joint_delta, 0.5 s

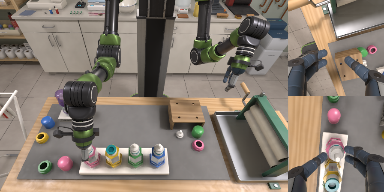R joints 3 40 74 1 -77 161, 739 -284 166, -4 -19 -98, -98 -20 8, 36, tips 0 -27 145, 12 26 146, -12 26 147. L joints 18 13 134 26 -111 158, 473 299 234, 0 0 -100, 93 -36 0, 36, tips 0 27 145, 12 -27 147, -12 -26 147. Torso joints 671. Base. Camera 988 -83 734, -66 1 -75, 0 100 2

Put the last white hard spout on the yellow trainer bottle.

R460480595576412420501t500500500i500500500m500501500 L500500500500500500501t500500500i500500500m500500500
